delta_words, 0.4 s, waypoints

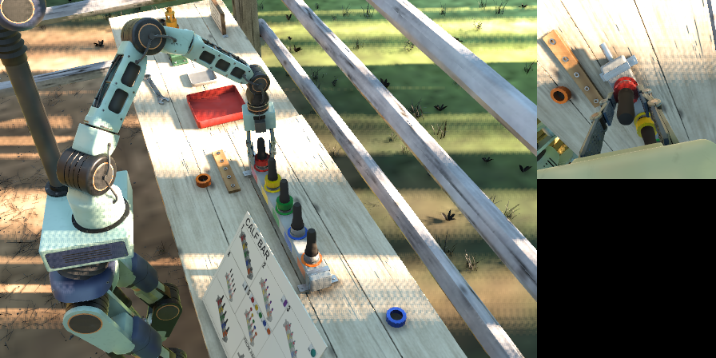R -79 1166 1456, 0 100 0, 100 0 10, 47. Base. Camera 1268, -3 65 76, 100 5 0

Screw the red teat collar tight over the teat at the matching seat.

R left 2 up 1 away 1 cw 43 open 11 B500500500
